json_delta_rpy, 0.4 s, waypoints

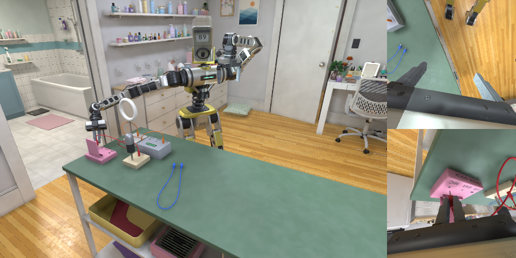R 154 -749 876, 67 -12 -73, 18 98 0, 10. L 402 -32 1198, 0 0 -100, 0 100 0, 110. Base. Camera 1459 -731 1485, -83 38 -42, 42 91 -2

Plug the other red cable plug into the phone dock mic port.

{"right": {"position": {"x": 0.5, "y": 0.4, "z": -1.8}, "rotation": {"roll": 0.0, "pitch": -0.4, "yaw": -0.2}, "grip": 0.00}, "left": {"position": {"x": 0.0, "y": -0.1, "z": -0.2}}}
